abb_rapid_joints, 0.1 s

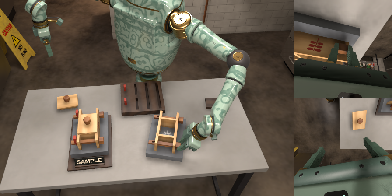R joints 120 44 -107 96 -107 109 -135, 481 -236 1169, 0 0 -100, 51 86 0, 110. L joints 66 87 -91 83 -68 61 79, 394 510 933, 26 -44 -86, 86 51 0, 25. Torso joints 393. Base. Camera 995 819 1968, -52 -43 -74, -64 77 0
T_ROB_R: MoveAbsJ [120.1,43.8,-106.7,96.3,-107.0,108.9,-134.8], vmax, fine, tool0;
T_ROB_R: g_MoveTo 110.0;
T_ROB_L: MoveAbsJ [66.3,86.8,-90.8,82.7,-68.3,61.0,79.0], vmax, fine, tool0;
T_ROB_L: g_MoveTo 24.7;
Set_torso [393.1];
Set_base [0.0,0.0,0.0];

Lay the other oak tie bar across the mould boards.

T_ROB_L: MoveAbsJ [66.4,86.6,-90.7,82.3,-68.5,61.7,78.3], vmax, fine, tool0;
T_ROB_L: g_MoveTo 39.7;
